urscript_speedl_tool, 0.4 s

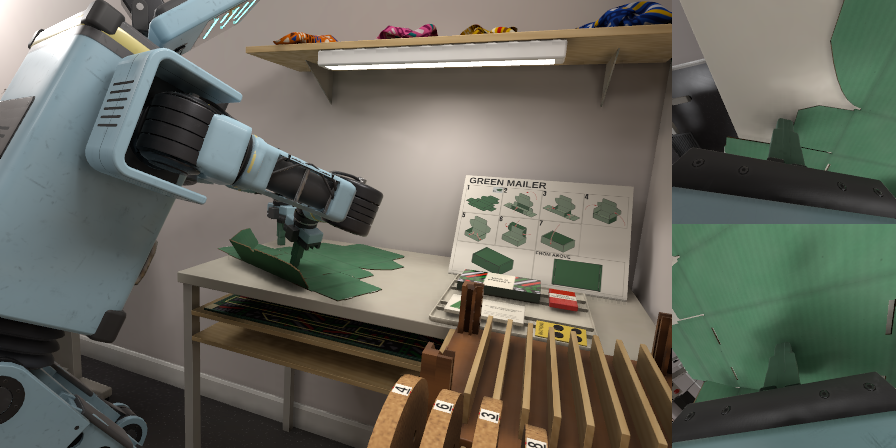R -98 320 1183, -22 94 27, 62 34 -71, 0. L -162 315 1410, -2 100 0, 66 1 -75, 0. Base. Camera 335, 1 17 98, 100 -5 0

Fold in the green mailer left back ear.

speedl(in_tool([0.000, 0.000, 0.000, 0.00, 0.00, 0.00]), a=5) # right
rq_move(255) # right
speedl(in_tool([0.001, -0.001, 0.002, 0.00, 0.00, 0.00]), a=5) # left
rq_move(255) # left
set_base([0.000, 0.000, 0.000])
